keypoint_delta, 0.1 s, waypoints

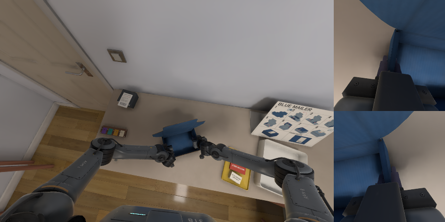R 213 950 148, -11 90 43, 97 0 25, 14. L -17 950 89, -12 89 43, 97 1 25, 14. Base. Head 5 69. Camera 1841, 0 93 36, 100 0 0

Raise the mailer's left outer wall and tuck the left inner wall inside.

R500493498481498500516499508 L497494497519498508484499500 B500500500 E501500
